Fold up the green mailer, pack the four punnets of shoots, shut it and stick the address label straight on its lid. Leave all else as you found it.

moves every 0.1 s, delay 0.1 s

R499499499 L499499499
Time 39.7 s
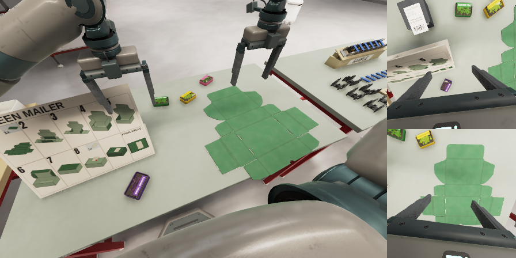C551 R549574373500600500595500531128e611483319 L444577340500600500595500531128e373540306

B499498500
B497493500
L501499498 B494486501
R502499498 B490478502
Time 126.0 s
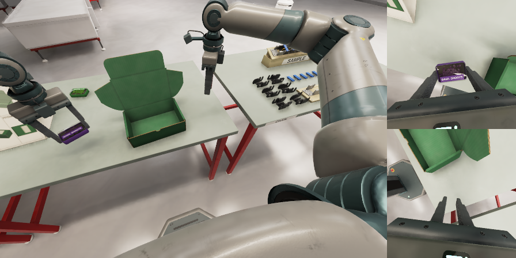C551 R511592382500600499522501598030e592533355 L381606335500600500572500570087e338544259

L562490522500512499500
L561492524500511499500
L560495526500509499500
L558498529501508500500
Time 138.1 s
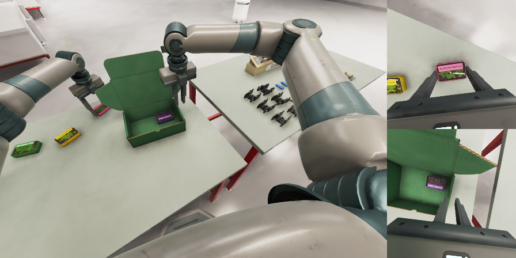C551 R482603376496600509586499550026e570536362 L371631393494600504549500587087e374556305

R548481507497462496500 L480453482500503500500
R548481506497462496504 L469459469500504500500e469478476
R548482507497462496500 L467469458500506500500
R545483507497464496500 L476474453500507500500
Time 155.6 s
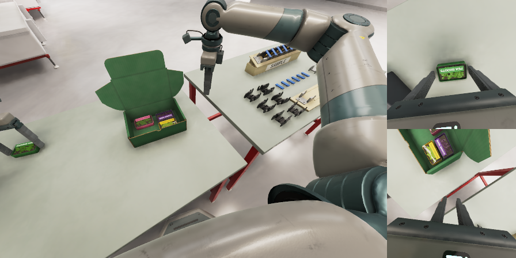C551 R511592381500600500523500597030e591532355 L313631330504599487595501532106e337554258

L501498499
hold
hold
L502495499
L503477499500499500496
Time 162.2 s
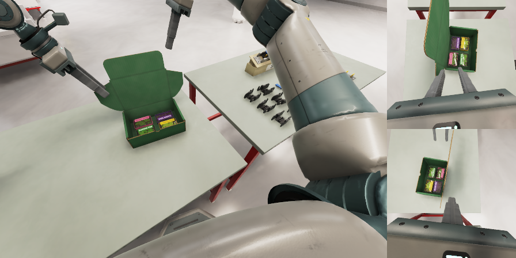C551 R469559409465593485460499592000e551523361 L412577362539591518557492418038e348541278

L493492523516512479500
L497495512509506489500
hold
hold
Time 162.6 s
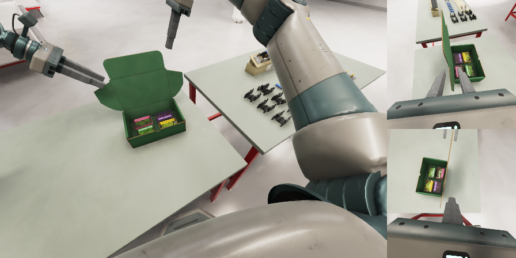C551 R469559409465593486460499592000e551523361 L409574371565572525540495409038e346552275

hold
hold
hold
hold
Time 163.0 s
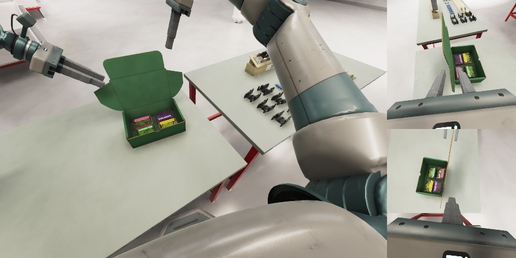C551 R469558409465593486460499592000e551523361 L409574371566571525540496409038e346552275

L503500499
hold
hold
hold
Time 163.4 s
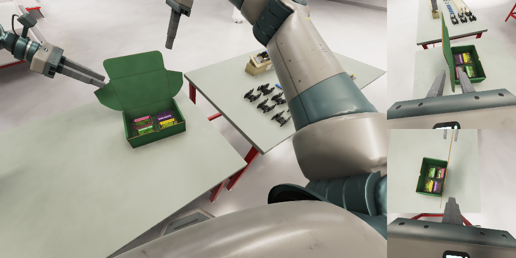C551 R469558409465593486460499592000e551523361 L410574371566571525540495409038e346552275

R481501489 L507506502500501499500
R461502480500501500500 L513514504
R444504472 L518520506
R442504471499501499500 L518520506
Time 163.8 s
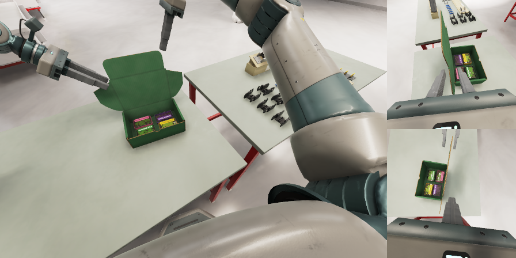C551 R461559405465593486460499592000e547523361 L412577372566571525539495408038e346554276

R443502467e458498495 L518519506
R449501467e463497494 L517516505500501500500
R466499475 L512510503
hold
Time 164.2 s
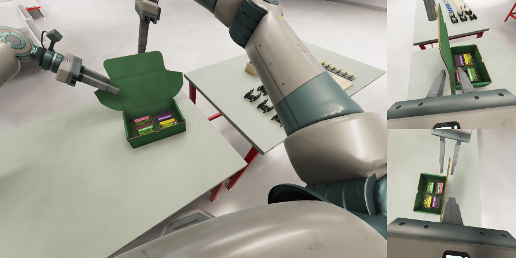C551 R441561394466593485461501592000e535523360 L418585374567571524539495408038e349558279

hold
L502499499500499500462
R502499499
hold
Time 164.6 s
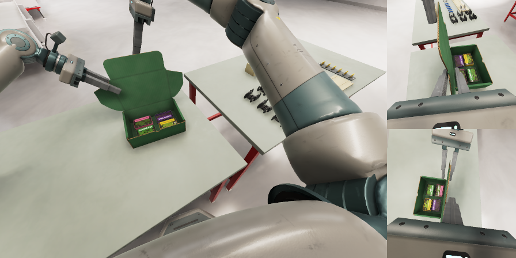C551 R439560392466593485461500592000e532523359 L419585375567571524539494408008e350558279

L501498499
R502499497
R506500487
R511501476
R515504468
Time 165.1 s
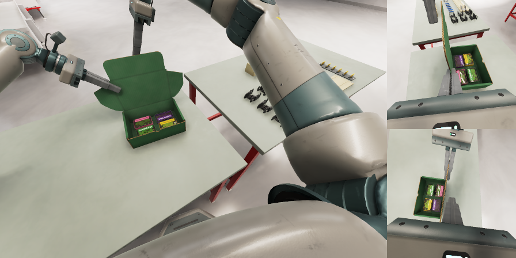C551 R439561391466593485461500592000e533523360 L419585375567570524539494408002e350558279

R517508466
R515517468 L501498499500500500500
R513525472e522515504
R510533478e516519504
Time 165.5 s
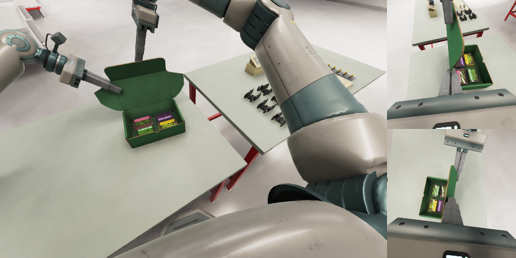C551 R444562381465593486461499592000e544526362 L419585375567571524538496408003e349559279

R509532485e513517503
R512507494
R519476502
R530462509501500498500
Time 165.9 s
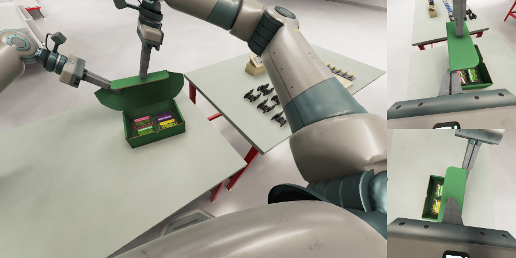C551 R447571375465593485461500592000e550530363 L419585375567571524538495408003e350558279

R541466515501500496500
R549480521502500494500e522486496
R554491526503500492500e521490497 L501499500
R553504532505500488500e514491497
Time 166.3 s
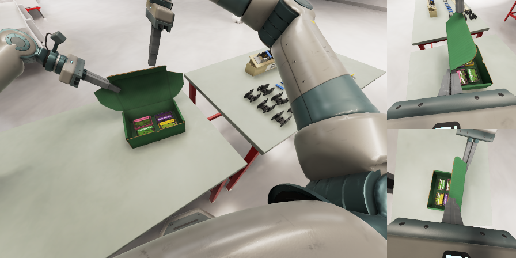C551 R459560380468594487461500592000e557524362 L419585375567571524539495408002e350558280

R548512536506500486514e503494499 L500499499500500502515
R534516532505500486509 L495500497498500507500
R522517525503500487505 L489501494495500513530
R513517518502499489500 L485502492493501517500
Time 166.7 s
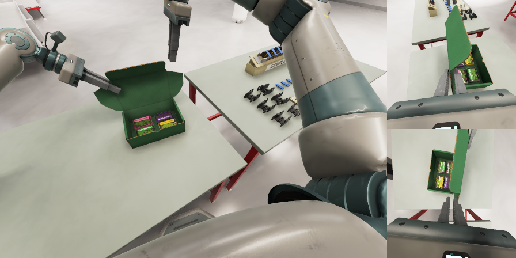C551 R476563392482598492461500592008e561521360 L418585375565572523539495408017e350557280

R509516516502499490506 L483502491492501519500e509471516
R508516514502500491500 L482502491491501520500
R507516514502500491506 L482501491491501520500
R506519510502500493500 L482500491491501520500
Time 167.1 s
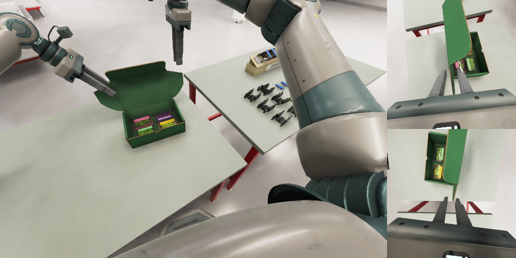C551 R479569398495600494461504592024e555522361 L413586372548586515539495408032e352548284

R504522506501500495503 L482500490492501520505
R503526502 L482500490492501520500
R502527499 L482499491492501521500
R502528498e501513503 L481499491491501521500
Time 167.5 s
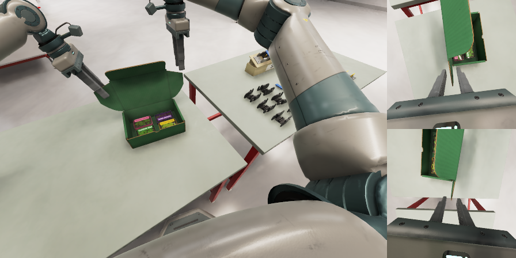C551 R481577401502600494461506592033e552525362 L406587369527596506539495408032e356540288

R502527497 L482498491492501519496
R501518498 L488498493494501513500
R501509498500500500504 L494498496
hold
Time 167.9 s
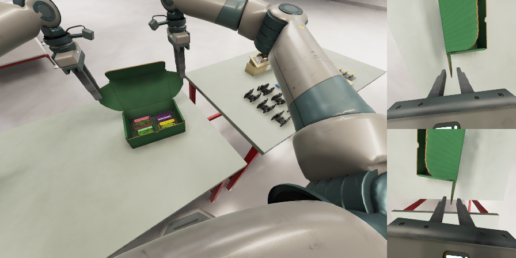C551 R481586401502600495461506592033e554529362 L399587366505600496539495408034e360534293

R500499499500500500463 L499499499500500501466
L501499499
L501499499
hold
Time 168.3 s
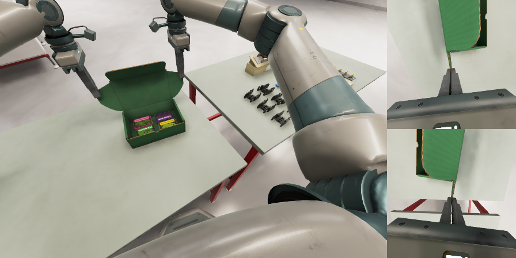C551 R481587401502600495461506592002e554530362 L399587366503600495539495408002e361534293

hold
hold
R502499494501508500500 L503499496500493501500
R504498489501516499500 L505499492500486501500
R505498485501522499500 L507499490500480501500e498498498
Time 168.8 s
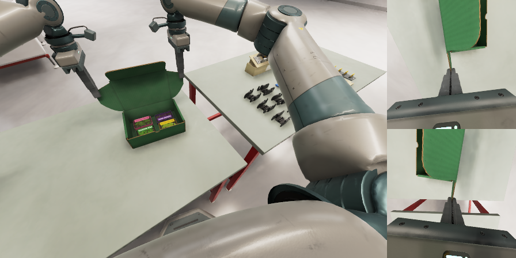C551 R481587400502600495463506593002e554530362 L399587366503600495540494409002e361534293

R505498484500523499500 L508499489499479501500
R503498484500523499500 L509498490499478501500
R501498485500523499500 L509498490499477501500
R500498486500523499500 L510498490499477501500
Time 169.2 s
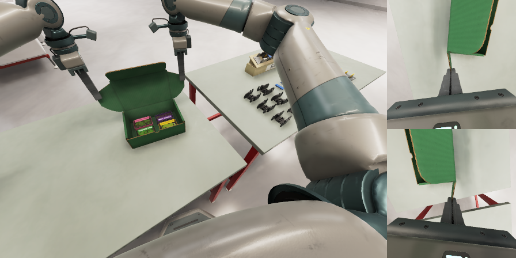C551 R483587396502600495490505599002e558529362 L401587363502600496562495421002e359533292

R499498486500523499500 L510498490499477501500
R498498486500523499500 L511499491499477501500
R497498486500523499500e499495499 L512499492499477501500
R496498486500523499500 L512499493499476501500e504497504
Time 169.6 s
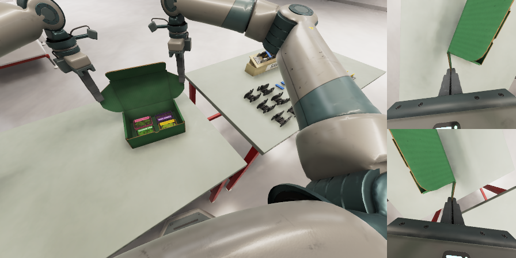C551 R483587391502600495518504598002e560529362 L404586360502600496581496442002e359533291

R496498486500523499500 L513499493499477501500e504494503
R495498487500523499500 L513499494499477501500e504495503
R494499488500523499500 L513499495499477501500
R493498488500523499500 L513499496499477501500
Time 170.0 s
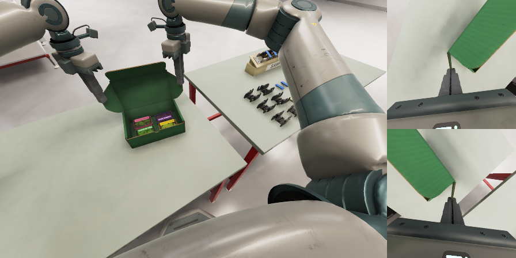C551 R481586387502600495545503589002e560526362 L408586357502600496594497467002e359531291

R492498488500523499500 L513499497499477501500
R492499489500523499500 L514499498499477501500
R491499490500523499500 L514499499499477501500
R490499490500523499500 L514499499499477501500
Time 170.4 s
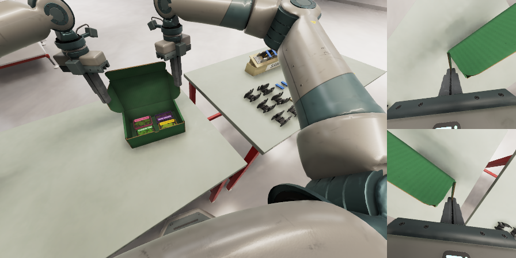C551 R479586383502600495568502573002e559525361 L413586357502600496600498495002e361530292

R490499490501523499500 L514499499500477501500
R491501489503522501500 L514501498503478501500
R492502488505521502500e501495499 L514502497505478502500
R493503487507521503500 L515503496507479502500
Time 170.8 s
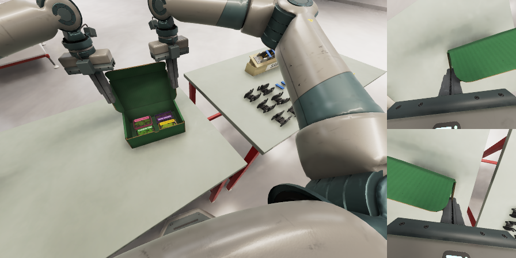C551 R475586380502600496586501551002e557524361 L418586357501600497597500523002e362529294

R494504486508520504500 L514504495508480502500
R498508485512513506500 L512508491513487504500
R504511484517505507500 L509511486517495506500e490498489
R507514483520500508500 L508515482519500508500
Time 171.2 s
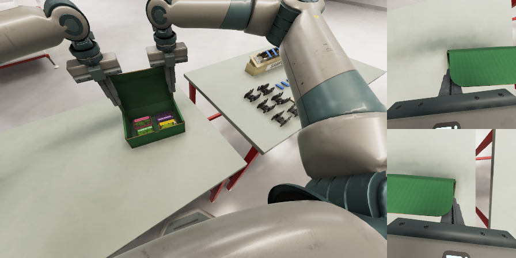C551 R473588376497600508596501529002e559522361 L422588355497600508589499545002e362528293

R508516482520499508500 L507516482520501508500
R507518484520500509500 L506518484520500508500
R506519486521500509500 L506519486520500508500
R505520487521500509500 L505520487520500509500
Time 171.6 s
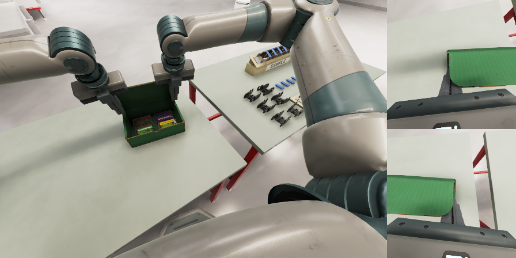C551 R475594370487594532595503530002e567524361 L424594350487594533589497545002e358529290

R505520488519500508500 L505520488519500508500
R503514491513500506500 L504514491513500505500
hold
hold
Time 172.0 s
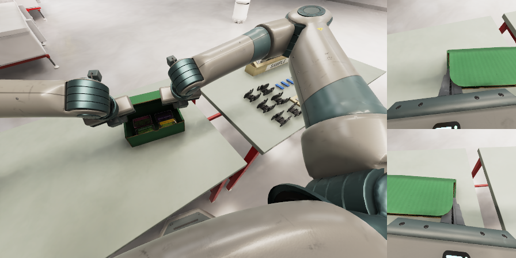C551 R477600366479582554595505531002e568530361 L426600346479582554590495544002e358535292

L501499499500500500500
hold
hold
R502500499500498499520e502496499
R504500498500495497500e503495498
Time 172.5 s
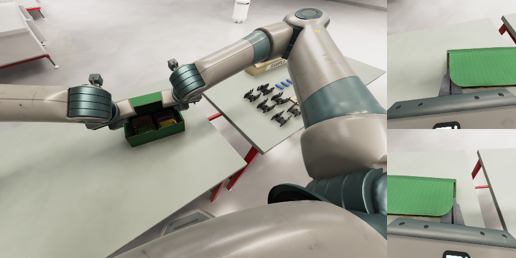C551 R477601366478581555595505531004e568531362 L426601346478581555590495544002e359535292

R509502488494494494500e507493498
R516504478488493491500e511492497
R530498483487491489500e527487492
R542488496490487488504
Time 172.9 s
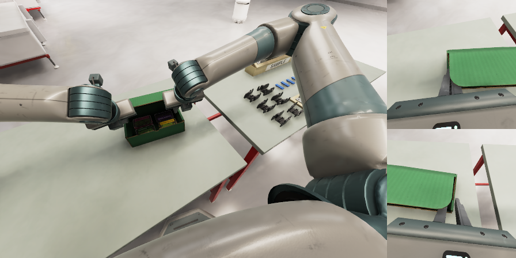C551 R480602362481587546593500538022e570528361 L426601346478581555590495544002e359535292

R539471507492479488500
R527458510492472487509
R512448508492467486500
R504443507492464485511
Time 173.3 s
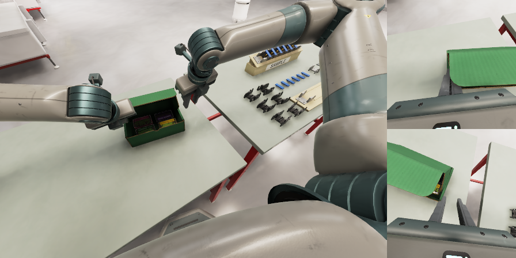C551 R492592364484593533579492561035e585521355 L426600346478581554590495544002e358535292

R500441506492463485500
R498442506493462485512
R490450505493463486500e472476501
R478460503494465488511e460480505
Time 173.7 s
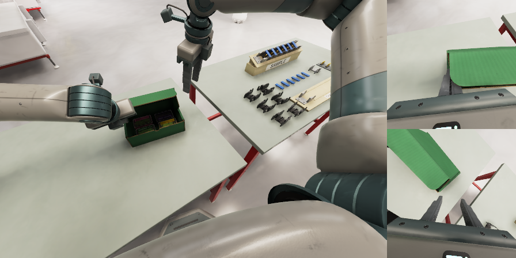C551 R492572367490598517542488590058e585511352 L426600346478581554590495543002e359535292

R460477500495467491500e446489510
R445491497495469494509e436497512
R436500496496470495500
R434501496496471496509
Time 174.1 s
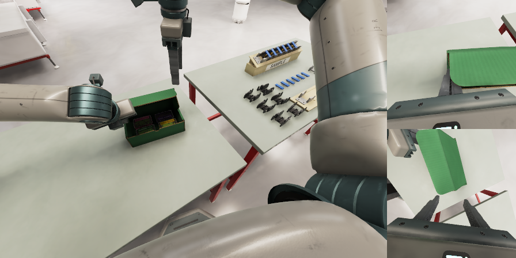C551 R478564367496600507502493600078e568506355 L426601346478581554590495543002e359535292

R434502495496472496500
R439506495496474497508
R456515496497481498500e450512500
R476526497499489499505
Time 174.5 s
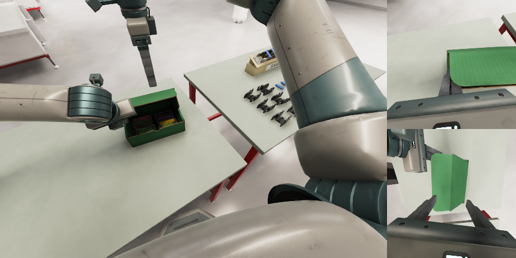C551 R456566366500600500468500595095e543508357 L426601346478581554590495543002e359535292

R492534498
R500536498
R502526498
hold
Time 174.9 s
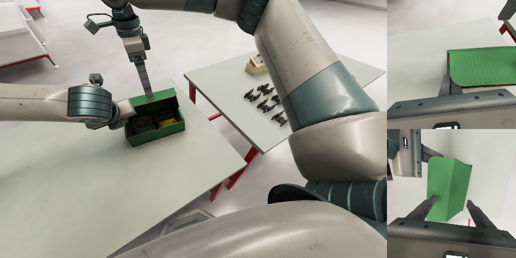C551 R452577365501600499463501593100e536514358 L426601346478581554590495544002e359535292

hold
hold
L499499499500499499520
L499499497498500499500
R500501499 L502502490493503499500
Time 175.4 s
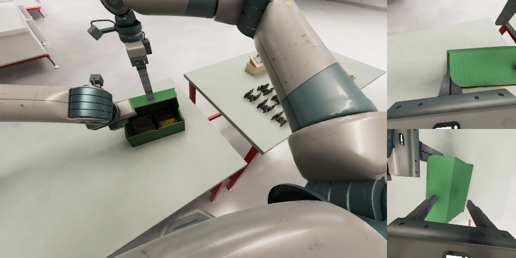C551 R452579365501600499463501593099e536515359 L426601346478581555590495544013e359535292

L504505483487506498500
L497506482485507493500
L486504485487505488500
L475502489491504483500e457508443
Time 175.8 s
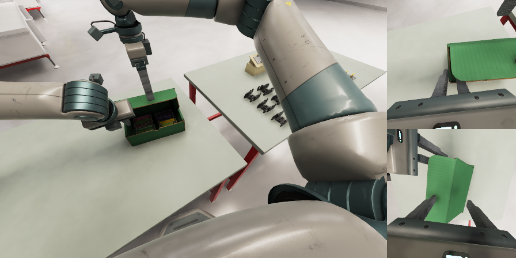C551 R452579365500600499463501593100e536516359 L426602341483587546592498539022e357535289

L469501492493503480500
L468501498493503479500
L469502507493502480503
L474504524494503482500
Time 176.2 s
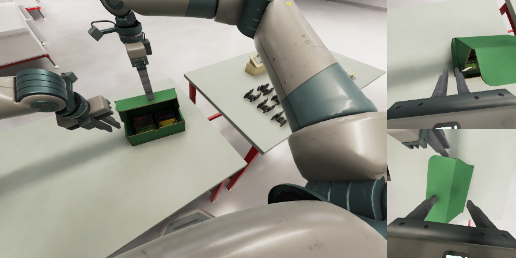C551 R452579365501600500463501593100e537516359 L416603339505593536591481536022e342538269

L478506540495503484491
L481508551495504485500
L482508556495504486495
L482508556495504486500e516515532
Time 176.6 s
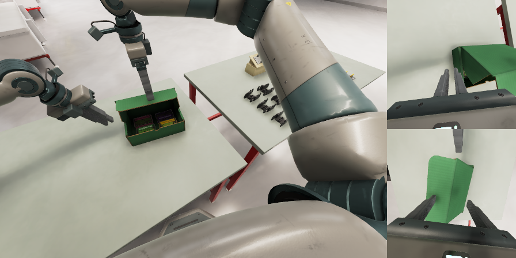C551 R452579365500600500463501593100e537516359 L408606351526592528587465535016e340544263

L485508555496504487497
L496509550497504489500
L511510543497503491495
L531511535
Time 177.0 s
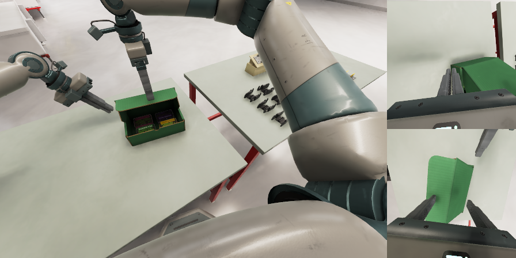C551 R452579365501600500463501593100e537515359 L402609370542588521582453533005e346549275

L547513528e529509537
L557513524e530506536
L559514522e531506534
L558514520e532507533
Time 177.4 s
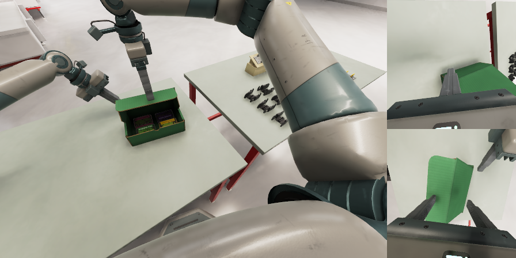C551 R452579365500600500463501593100e537516358 L415613381547586518580450533000e356553288

L556512518
L550509511
L543506504
L527503499
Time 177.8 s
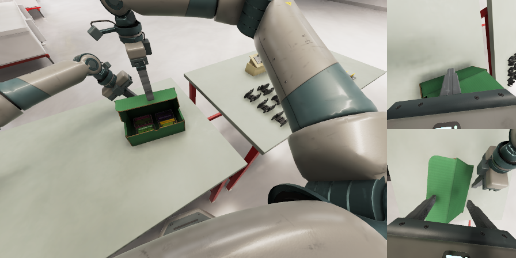C551 R452579365500600499463501593100e536515358 L434618388546587518580450533000e366555298

hold
L503499499
hold
hold
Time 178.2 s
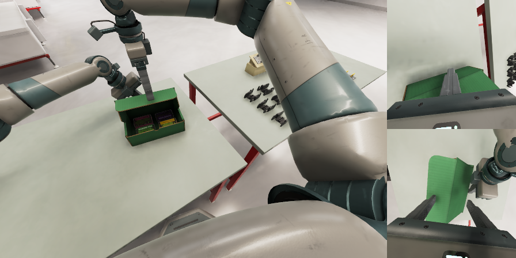C551 R452579365500600500463501593100e536515358 L441619388546587519580450533000e369555301

hold
hold
L500498499
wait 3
R504509492
R506518486500499501500
R507527484
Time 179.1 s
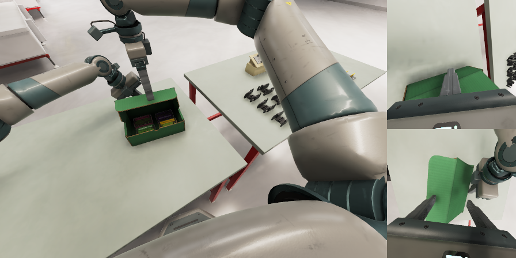C551 R452579364500600500463501593100e537516358 L441619388546587519580450533000e368555301

R506529487e504513504
R504531494e500515504
R501531501
R497530509
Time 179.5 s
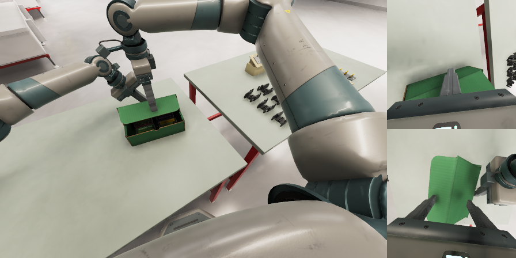C551 R454589360500600499462500593100e539520360 L441619388546587519580450533000e368555301

R495528514501500500495
R496523509
R499518503501500500489
R502514496
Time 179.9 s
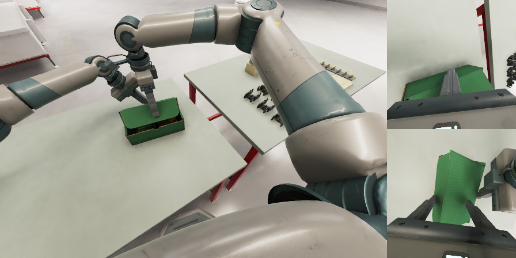C551 R452600363500600499462501593096e537527361 L441619388546587519580450533000e368555301

R503513493501500501494
R504512492
R505514490
R505514489
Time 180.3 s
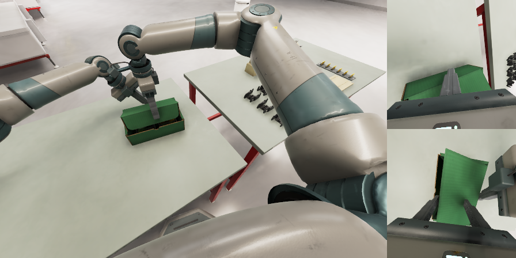C551 R453604362499600500462499593081e538529362 L441619388546587519580450533000e368555301

R506515488499499499508
R505516489
R504516491498500499512
R503514494
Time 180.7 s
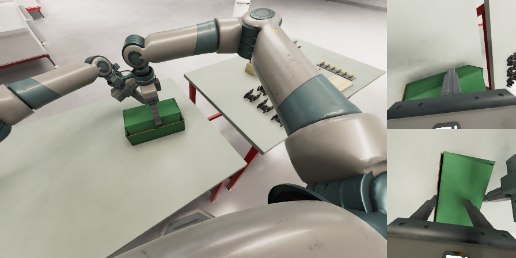C551 R454609359499600501462498592089e539531362 L441619388546587519580450533000e368555301

R502513496
R502509496e496504500
Re497503500
hold
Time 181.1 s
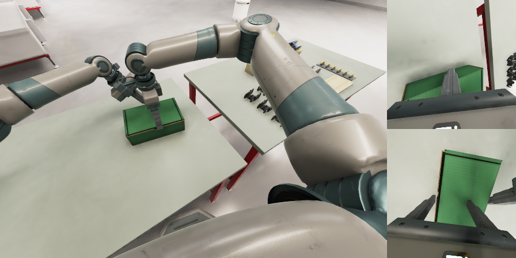C551 R455613358499600501462499593100e539534362 L441619388546587519580450533000e368555301

hold
hold
L485483498
R501498498 L470467496
